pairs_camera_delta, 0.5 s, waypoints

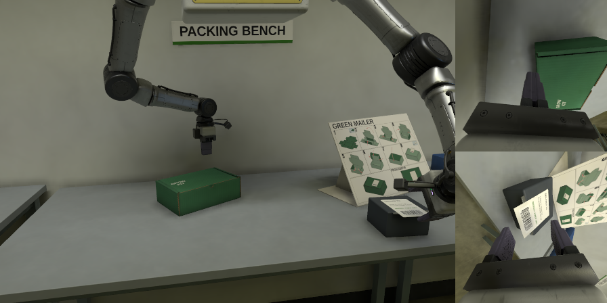R 484 128 809, -3 45 89, -6 -89 45, 66. L -83 0 1279, 3 97 23, 35 21 -91, 0. Base. Camera 1245, -3 -97 -24

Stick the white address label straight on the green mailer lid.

R: position x=-1 y=+15 z=+32 | L: position x=-1 y=+0 z=+1 grip=+1 | base forward=+0 left=+0 turn_left=+0.0
